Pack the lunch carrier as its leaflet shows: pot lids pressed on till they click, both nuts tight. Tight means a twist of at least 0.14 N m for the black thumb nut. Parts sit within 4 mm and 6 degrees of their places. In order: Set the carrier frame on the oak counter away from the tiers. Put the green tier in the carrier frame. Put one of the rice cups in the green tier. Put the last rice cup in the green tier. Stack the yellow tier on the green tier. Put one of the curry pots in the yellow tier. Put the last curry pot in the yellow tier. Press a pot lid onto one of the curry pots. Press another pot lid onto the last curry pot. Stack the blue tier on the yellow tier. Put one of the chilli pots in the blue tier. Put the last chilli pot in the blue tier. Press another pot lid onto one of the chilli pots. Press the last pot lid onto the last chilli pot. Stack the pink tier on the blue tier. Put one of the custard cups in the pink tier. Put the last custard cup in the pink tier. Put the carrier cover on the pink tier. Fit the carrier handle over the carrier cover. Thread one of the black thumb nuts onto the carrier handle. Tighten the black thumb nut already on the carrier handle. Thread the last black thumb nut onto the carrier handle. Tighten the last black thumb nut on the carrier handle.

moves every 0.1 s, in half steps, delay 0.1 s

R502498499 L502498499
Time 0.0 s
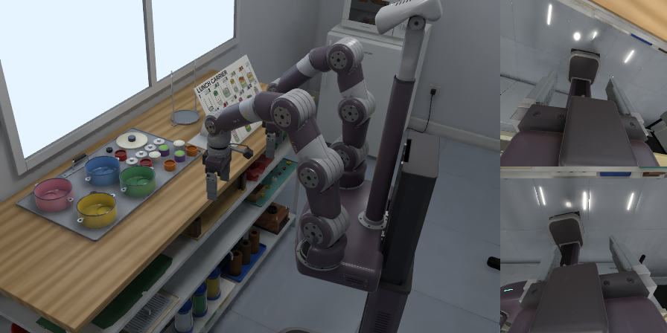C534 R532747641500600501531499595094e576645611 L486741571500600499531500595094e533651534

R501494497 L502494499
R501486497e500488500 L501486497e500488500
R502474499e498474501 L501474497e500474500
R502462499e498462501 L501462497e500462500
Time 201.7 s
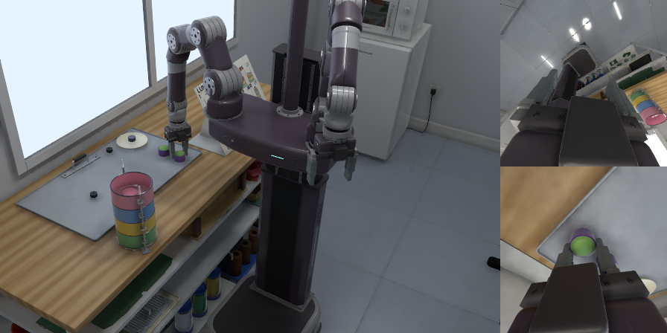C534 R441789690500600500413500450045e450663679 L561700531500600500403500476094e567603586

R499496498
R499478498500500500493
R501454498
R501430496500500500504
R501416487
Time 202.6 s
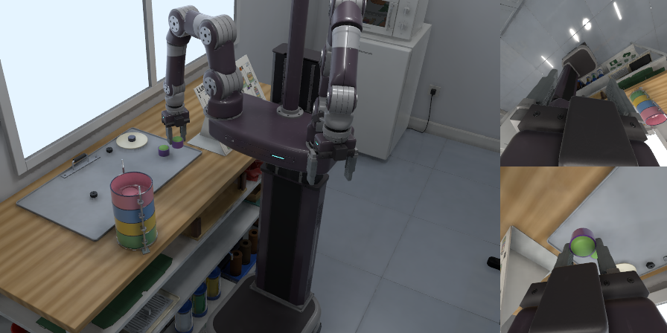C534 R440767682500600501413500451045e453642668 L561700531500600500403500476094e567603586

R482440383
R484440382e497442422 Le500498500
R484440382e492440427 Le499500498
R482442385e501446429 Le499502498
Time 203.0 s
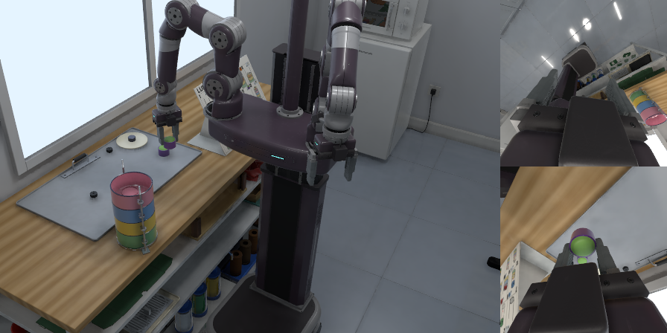C534 R435754658500600502413501450045e454629650 L561700530500600500403500476094e567603586

R482442385e512450430 Le500504500
R484440382e522456436 Le501504502
R484440382e523460442 Le501504502
R483442380e525468449
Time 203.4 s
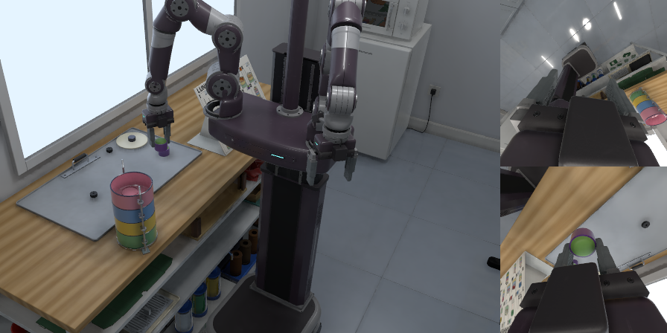C534 R431741634499600502413500450045e456618634 L561700530500600500403500476094e567603587

R483448380e518478453 Le499500498
R482456376e512490453
R481470372
R480484370
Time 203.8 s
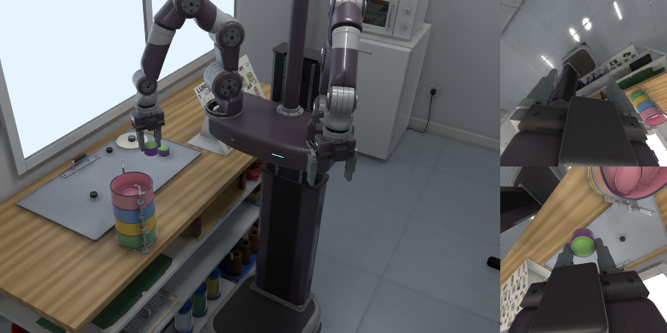C534 R426729606499600502413500450045e460613621 L561700530500600500403500476094e567603587

R481498379
R482510391
R485514409
R491514430
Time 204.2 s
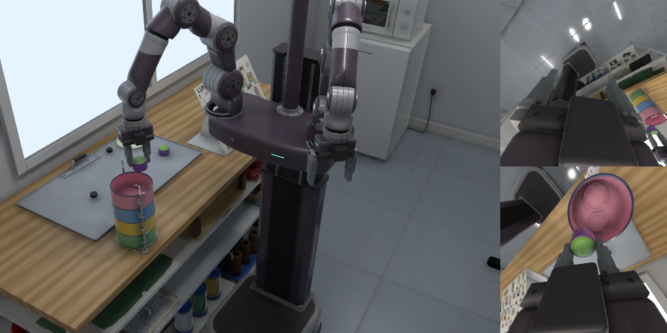C534 R422729584500600501413500451045e456617611 L561700530500600500403500476094e567603587

R495510454
R496506472
hold
hold
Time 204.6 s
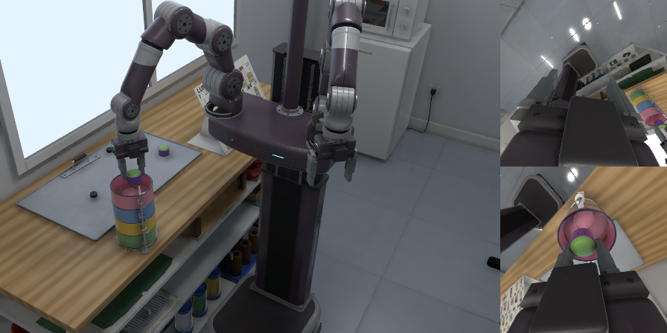C534 R420732573500600501413500451045e454621604 L561700530500600500403500476094e567603587

R502498499
hold
R502500499
R504510491
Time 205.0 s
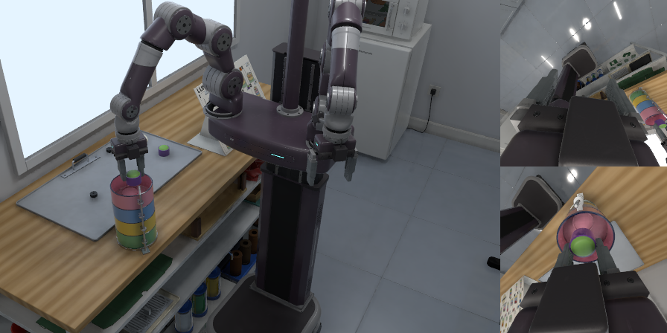C534 R420732572499600500413500451045e453621604 L561700530500600500403500476094e567603587

R505522482
R504536486
R503546495
R502548499
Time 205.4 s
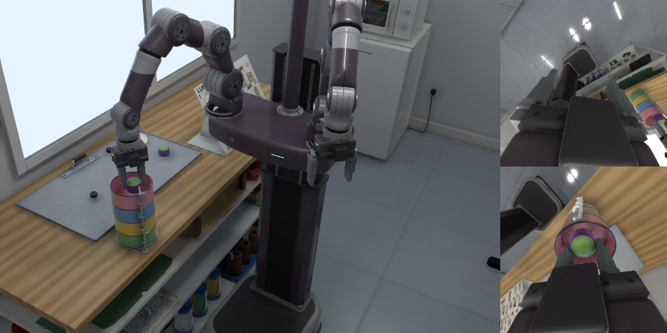C534 R421738569500600500413500451045e452625600 L561700530500600500403500476094e567603587

R501542502
R501532504
R501520502
R501512502
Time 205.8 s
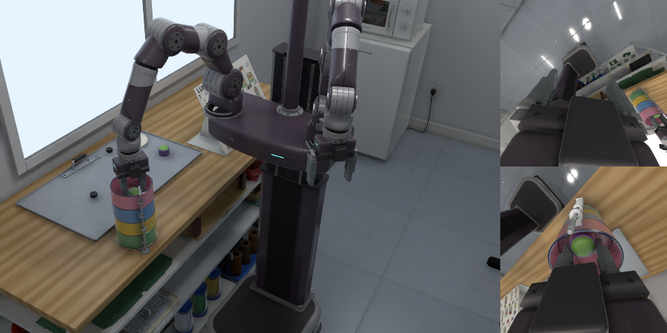C534 R421747569500600500413500450045e448630597 L560700530500600500403500476094e567603587

R502510501
hold
R501500502
hold
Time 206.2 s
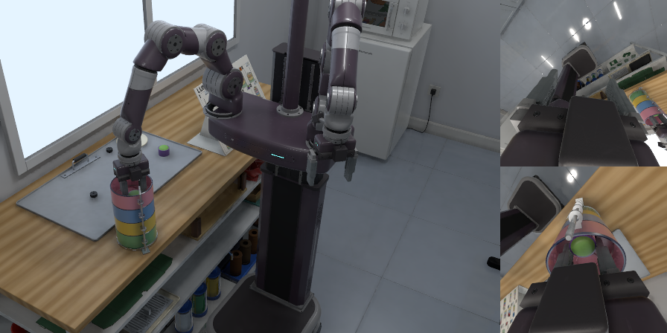C534 R421749569500600500413500450045e448632596 L561700530500600500403500476094e567603587

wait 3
R503498503
hold
R501498504
hold
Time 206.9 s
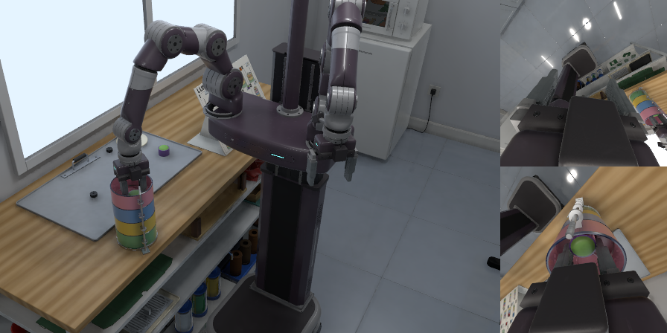C534 R421749570500600500413500450045e448632596 L561700530500600500403500476094e567603587

hold
R501498502500500500514
R501498502500500500507
hold
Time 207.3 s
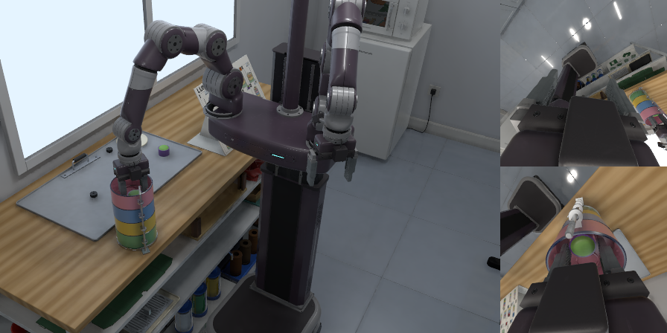C534 R421749570500600500413500450059e447632596 L561700530500600500403500476094e567603587

hold
R502496501
R502478501
R503456503
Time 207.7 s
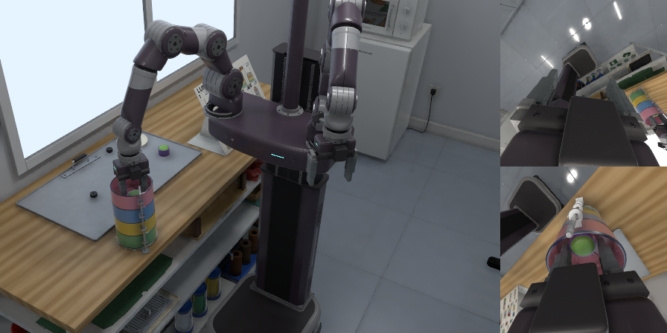C534 R421748570500600500413500450052e448632596 L561700530500600500403500476094e567603587

R504440513
R505436532
R509456570
R514478608
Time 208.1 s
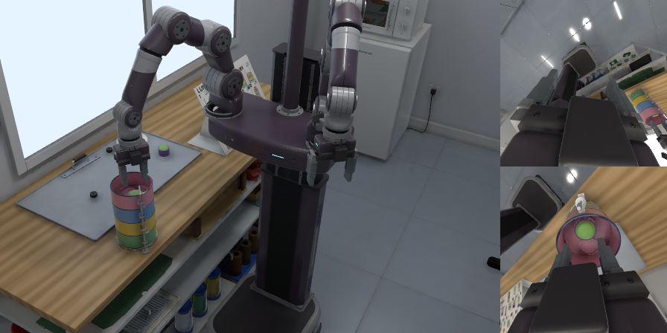C534 R422736574499600499413499450052e452624602 L561700530500600500403500476094e567603587

R515490629
R514494631
R514504631
R512514632
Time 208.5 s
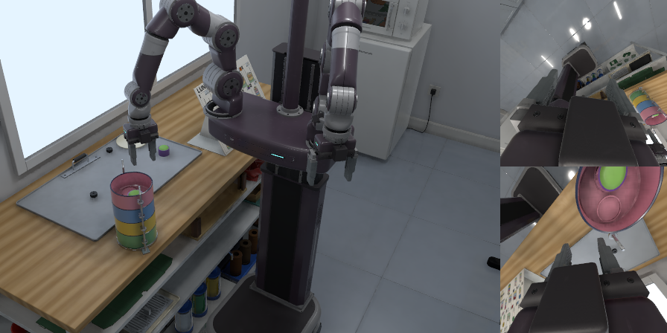C534 R425734601500600499413499450052e455617617 L561700530500600500403500476094e567603587

R509526628
R506536625
R503550622
R500558620
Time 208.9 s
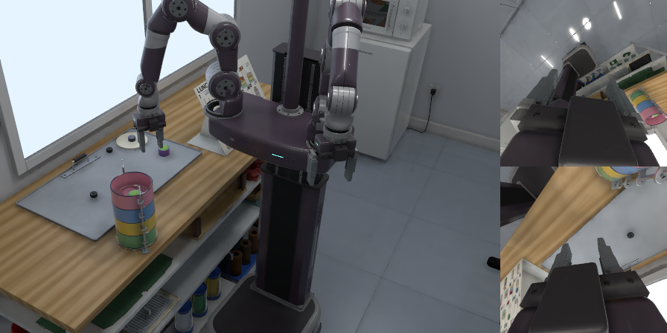C534 R427741627500600498413499450052e453617630 L561700530500600500403500476094e567603587

R500562618
R499564616
R499562616
R500560620
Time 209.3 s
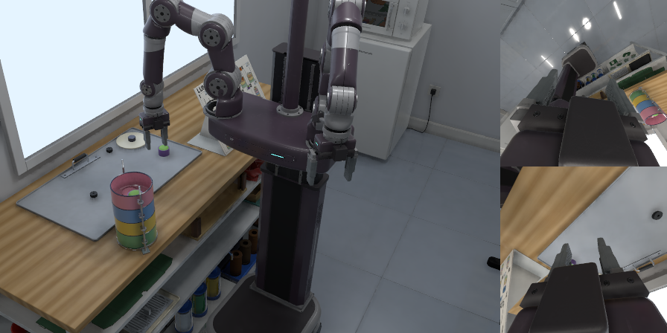C534 R427754652501600498413500450052e443627646 L561700530500600500403500476094e567603587

R500556620e479554595 Le500502500
R500554618
R499550615
R500544604
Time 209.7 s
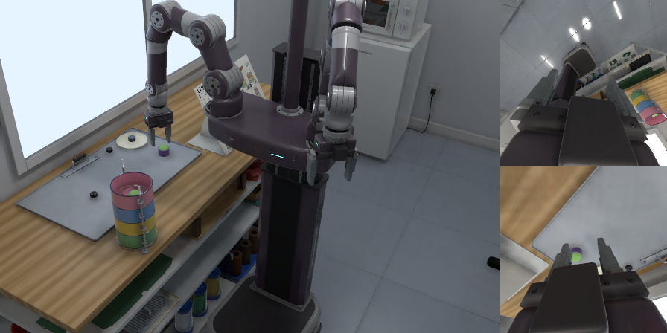C534 R426766677500600498413499450052e439639666 L561700530500600500403500476094e567603587

R499536585
R499528565
R500518544
R501510527
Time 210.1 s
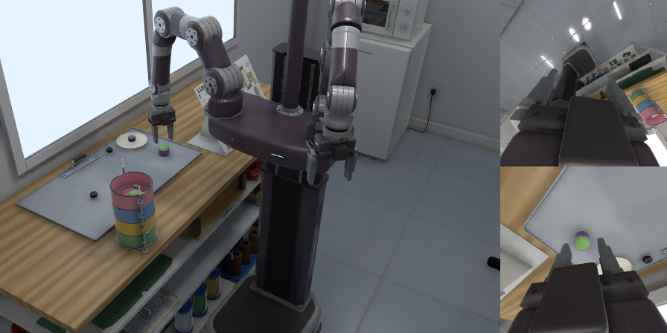C534 R426774694500600499413500450052e441649679 L561700531500600500403500476094e567603587

R501504512
hold
hold
hold
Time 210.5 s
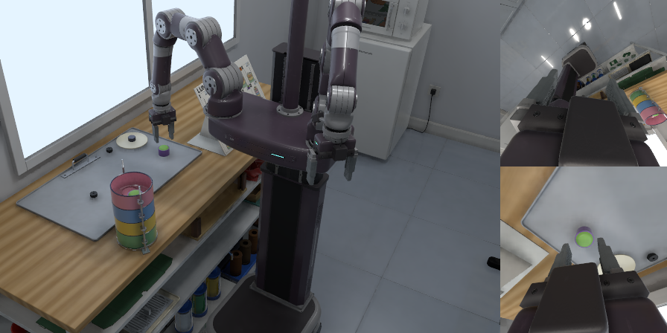C534 R426775696500600499413500450052e441650681 L561700531500600500403500476094e567603587

hold
hold
R501498496
hold
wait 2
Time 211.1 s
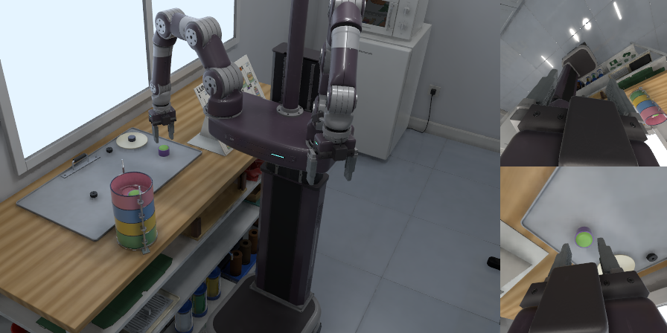C534 R426775696500600500413500450052e441650681 L561700531500600500403500476094e567603587

R501512498500500500508
R501528498
R501542498501500502500
R501548498
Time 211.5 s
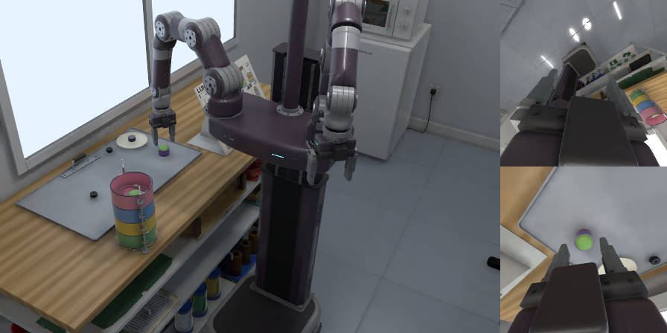C534 R426779696500600500413500450060e440653681 L561700531500600500403500476094e567603587

R501544498
R501534498
R502522499
R502512499
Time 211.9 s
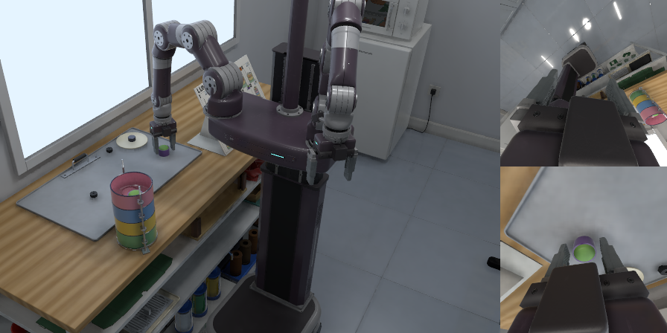C534 R426788695500600500413500450060e438662683 L560700531500600500403500476094e567603587

R501506498
R499500498
hold
hold
R502498499502500499479
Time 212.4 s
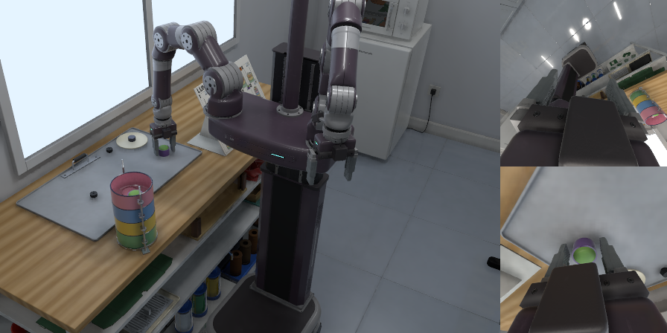C534 R426789695500600500413499450060e438664684 L561700531500600500403500476094e567603587

hold
hold
hold
R499494498
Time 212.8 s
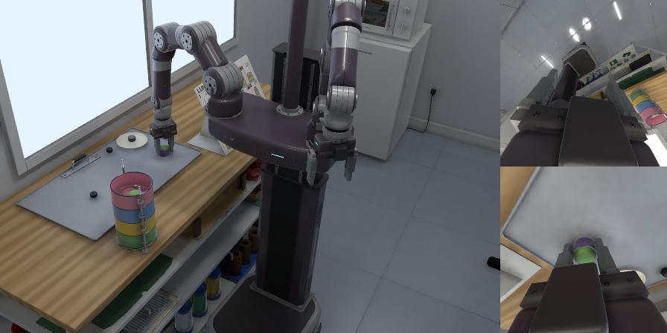C534 R426789696500600500413500450045e438664684 L561700531500600500403500476094e567603587

R501478498500500500493
R501456498500500500504
R503432495
R502418485 L503500497
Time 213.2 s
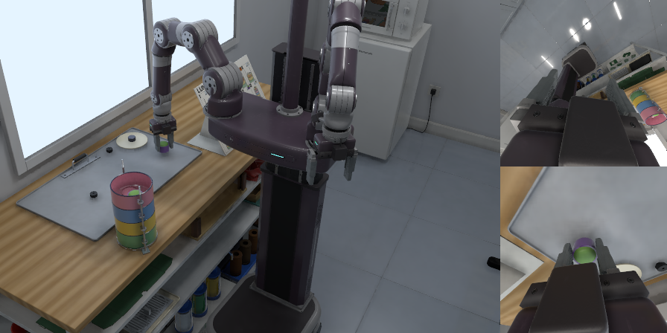C534 R426783696500600501413500450045e439659683 L560700531500600500403500476094e567603587

R500418456
R499428423
R498438397
R499448384
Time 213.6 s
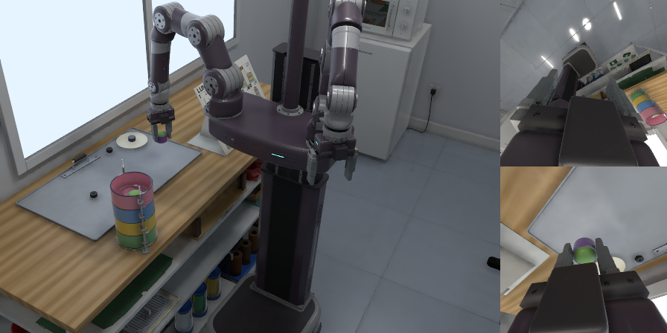C534 R426766685499600501413500450045e441643674 L561700531500600500403500476094e567603587

R500452380
R499452378498500499500
R501452377
R501452377
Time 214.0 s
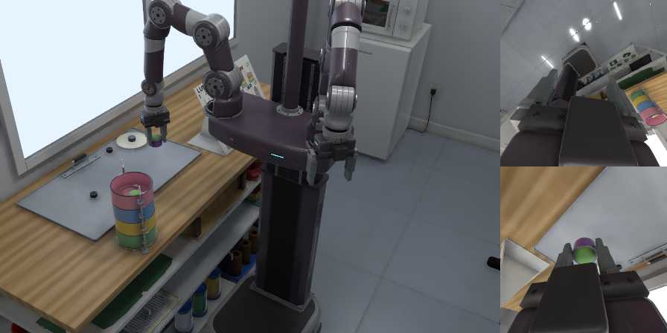C534 R425756660500600502413501451045e441632655 L561700530500600500403500476094e567603587

R499452378
R499454378
R499454378
R499452378
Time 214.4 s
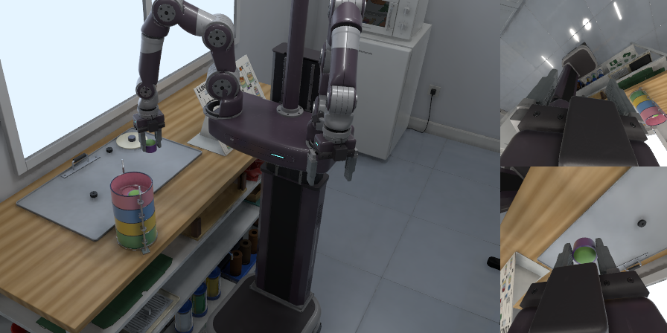C534 R424746634499600502413501451045e445623636 L561700530500600500403500476094e567603587

R502452379
R500452380
R499452378495500497500
R499452378
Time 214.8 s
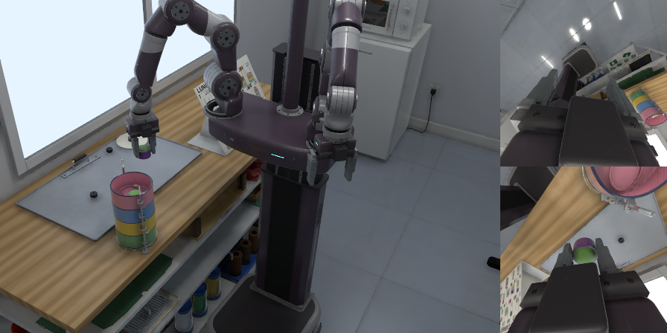C534 R423736609499600502413500451045e453617622 L561700530500600500403500476094e567603587

R499456384
R499462392
R498488411
R500514434
